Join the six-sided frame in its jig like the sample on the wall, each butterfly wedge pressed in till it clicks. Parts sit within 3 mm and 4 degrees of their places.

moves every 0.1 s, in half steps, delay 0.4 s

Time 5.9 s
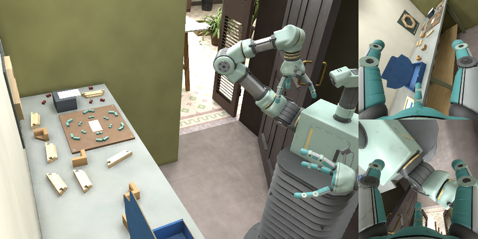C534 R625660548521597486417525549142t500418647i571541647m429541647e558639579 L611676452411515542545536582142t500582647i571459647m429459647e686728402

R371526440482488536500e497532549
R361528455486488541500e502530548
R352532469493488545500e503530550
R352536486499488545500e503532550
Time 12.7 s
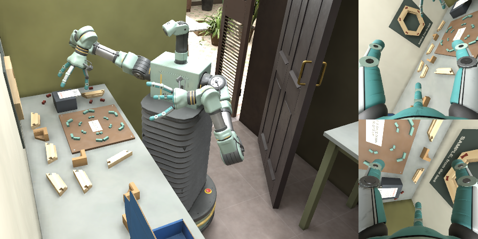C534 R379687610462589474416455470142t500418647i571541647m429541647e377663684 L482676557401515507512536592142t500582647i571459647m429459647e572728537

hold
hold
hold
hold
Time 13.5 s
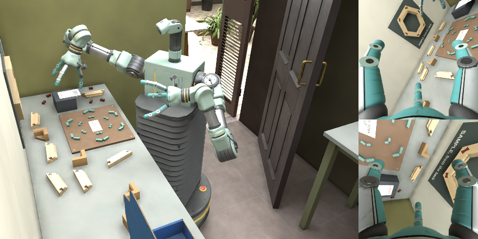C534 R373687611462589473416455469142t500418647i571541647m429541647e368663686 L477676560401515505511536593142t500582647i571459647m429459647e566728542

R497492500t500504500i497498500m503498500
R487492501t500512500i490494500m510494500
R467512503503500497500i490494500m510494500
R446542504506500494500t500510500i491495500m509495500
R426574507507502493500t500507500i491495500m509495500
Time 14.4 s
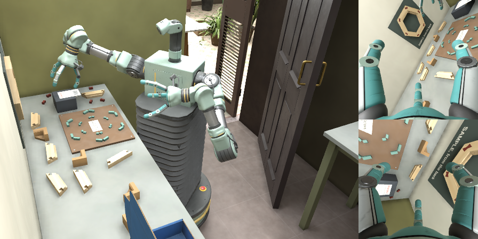C534 R366691612464590475415457468121t500431647i559534647m441534647e367668688 L476676560401515505511536593142t500582647i571459647m429459647e565728542

R411598505512502486500t500508500i497498500m503498500
R409598503516500476500t500508500i496498500m504498500
R411598505519500471500t500508500i497498500m503498500
R416592505519500468500t500500499i494496499m506496499
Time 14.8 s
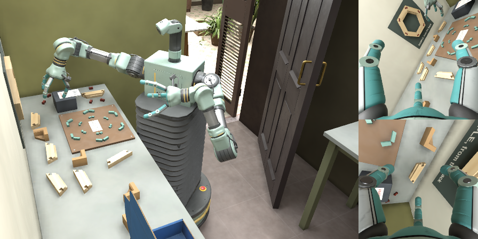C534 R352706613467592479414461467102t500438647i550529647m450529647e366676691 L476676560401515505511536593142t500582647i571459647m429459647e565728542

R426582504518502472500t500513498i478487495m522487495
R448562503510502482500t500502500i499500500m501500500
R470542501i504503501m496503501
R489522503
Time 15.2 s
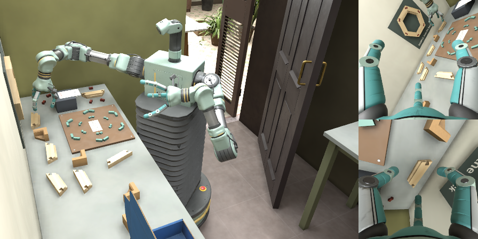C534 R334727614481598490409479465086t500449647i544525647m456525647e364679685 L476676560401515505511536593142t500582647i571459647m429459647e565728542

hold
hold
hold
hold
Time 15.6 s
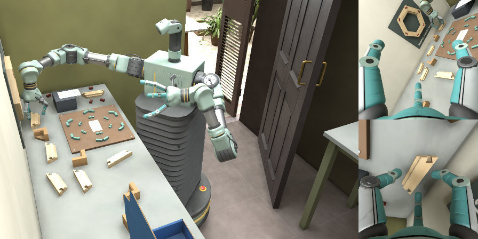C534 R325738614492600497407492464076t500452647i539523647m461523647e364680678 L476676560401515505511536593142t500582647i571459647m429459647e565728542

hold
hold
hold
R500506506500502500500t500505500i496497500m504497500
R497516508
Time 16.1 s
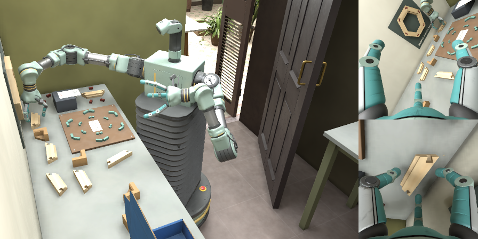C534 R325739614492600496407491464081t500451647i542524647m458524647e364680678 L476676560401515505511536593142t500582647i571459647m429459647e565728542

R496530507501502499500t500505500m504497500
R497532503t500505500i495497500m505497500
R500528500t500505500i495498500m505497500
R500518500t500505500i495497500m505497500
R501508501t500506500i495497500m505497500
Rt500506500i495497500m505497500
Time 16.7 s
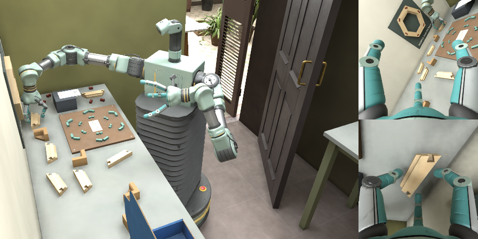C534 R324742615492600497407491465073t500455647i539522647m461522647e363681679 L476676560401515505511536593142t500582647i571459647m429459647e565728542

Rt500506500i495497500m505497500
Rt500500499i495497499m501500499
Ri495496499
Rt500500499i495496499
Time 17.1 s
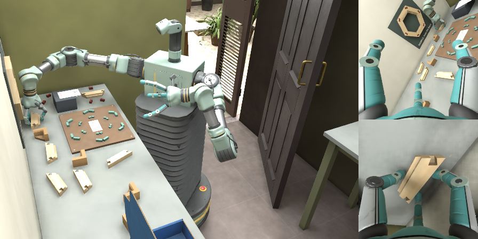C534 R323746615492600497407492465061t500461647i533519647m467519647e363682678 L476676560401515505511536593142t500582647i571459647m429459647e565728542

Rt500504499i498498499m503497499
R503492500t500508498i495496498m508495498
R503486500t500512498i492494497m511493497
R503478500i491493497m510493497
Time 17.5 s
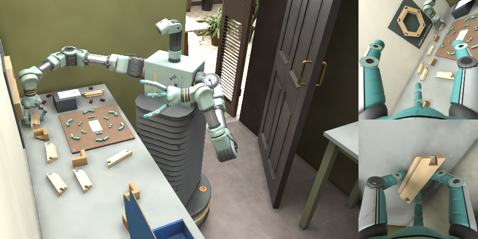C534 R323746615492600497407492465056t500462647i529518647m469519647e363683678 L476676560401515505511536593142t500582647i571459647m429459647e565728542

R503466500i491493497
R504458502m506493498
R503458503i494493497
R503466503
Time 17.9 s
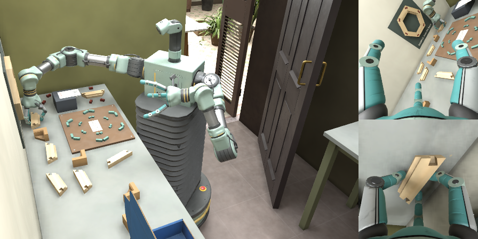C534 R323746615492600497407492465051t500463646i527517646m474517645e363682678 L476676560401515505511536593142t500582647i571459647m429459647e565728542

R503478500
R503488500
hold
hold
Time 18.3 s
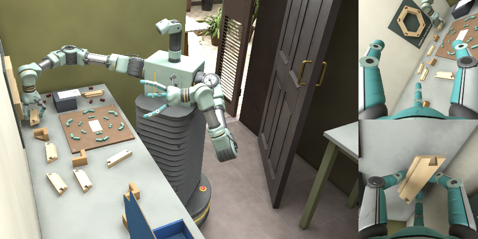C534 R324740615492600497407492465046t500463647i523517645m476516645e363681678 L476676560401515505511536593142t500582647i571459647m429459647e565728542

R510488499
R520478495500500503500
R544468488497498508500
R570464481491496517500e505492531
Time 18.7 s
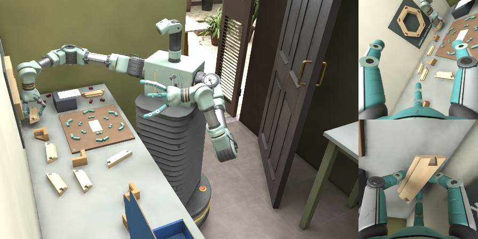C534 R323738615492600497407492465046t500463647i522516645m477516645e364680678 L476676560401515505511536593142t500582647i571459647m429459647e565728542

R594466474487494527500
R610470470482494531500
R620478466482492528500
R623484464484492518500
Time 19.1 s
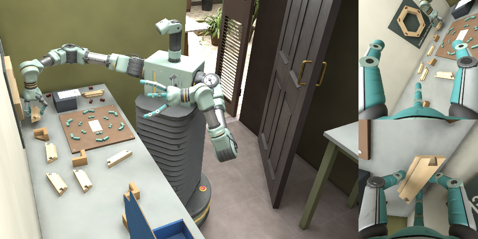C534 R329734613488599495407487465046t500463647i522516645m477516645e364679681 L476676560401515505511536593142t500582647i571459647m429459647e565728542

R618492462496492498500
R611496463509492480500
R604500464519492468500i497493498
R600502466525492465500
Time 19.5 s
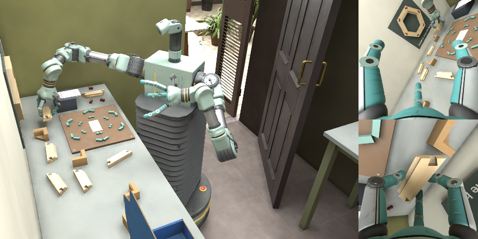C534 R346730607473595486412469463046t500463647i522516645m477516645e365680686 L476676560401515505511536593142t500582647i571459647m429459647e565728542

R594506468523494469500
R586512471520494475500
R563518479512496483500
R540522490
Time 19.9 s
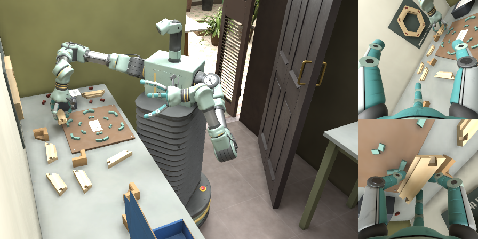C534 R367730600486599491411484457046t500463647i523516645m477516645e364675675 L476676560401515505511536593142t500582647i571459647m429459647e565728542

R517516498
Rt500511497m503493498
hold
hold
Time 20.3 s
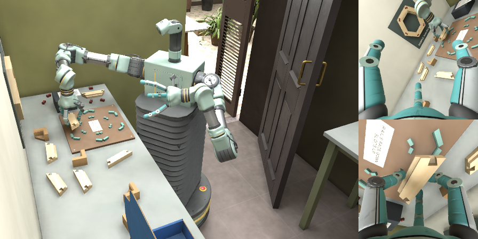C534 R379733596497600501411498454046t500463647i523516645m477516645e364673665 L476676560401515505511536593142t500582647i571459647m429459647e565728542

hold
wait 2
R501498501
R500498500
hold
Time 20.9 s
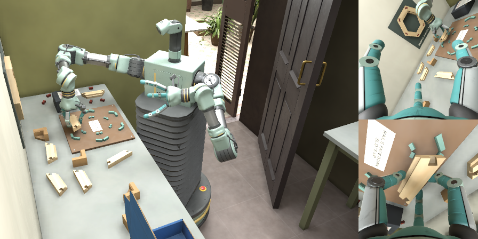C534 R380735596498600501411499454046t500463647i523516645m477516645e364674664 L476676560401515505511536593142t500582647i571459647m429459647e565728542

hold
hold
R503496503
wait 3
R504514499500502500500i498493499m503492498
R504530496500504500500
R506538497
R504532499
R503522500499502501500
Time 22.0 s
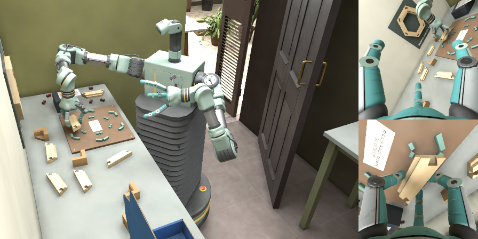C534 R380735596498600501411499454046t500463647i523516645m477516645e364674664 L476676560401515505511536593142t500582647i571459647m429459647e565728542

R501516501
R501510501
hold
hold
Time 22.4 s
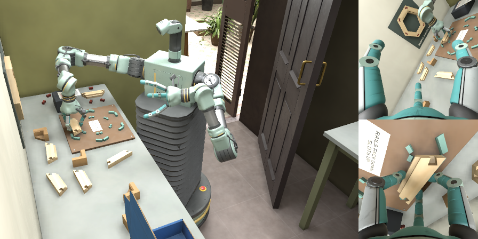C534 R380741596498600501411499455046t500463647i523516645m477516645e364677663 L476676560401515505511536593142t500582647i571459647m429459647e565728542

R501498501
hold
hold
Rt500506498i499496499m501496499
